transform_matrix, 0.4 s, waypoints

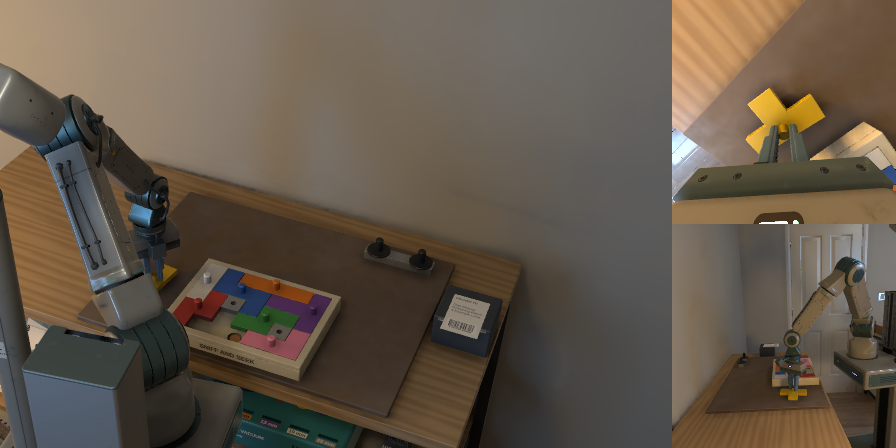R 483 163 48, 0 0 -100, 69 -72 0, 15. Base. Camera -980 -472 1363, 79 14 -59, 21 -98 6
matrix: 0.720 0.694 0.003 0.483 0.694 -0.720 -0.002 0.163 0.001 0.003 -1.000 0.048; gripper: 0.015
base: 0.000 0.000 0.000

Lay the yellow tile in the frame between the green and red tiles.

matrix: 0.895 0.445 0.005 0.458 0.445 -0.895 -0.002 0.125 0.004 0.004 -1.000 0.110; gripper: 0.008
